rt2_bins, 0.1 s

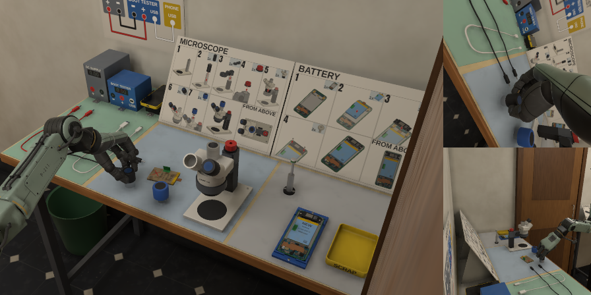R 522 110 47, 23 -41 -88, 87 50 0, 28, tips 20 32 148, 31 80 150, 8 79 149, -13 48 77. Base. Camera -84 -715 863, 63 50 -59, 63 -77 1

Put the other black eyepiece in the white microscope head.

0 128 128 130 128 128 128 225 128 128 128 128 127 128 128 127 128 128 128 127 128 128 128
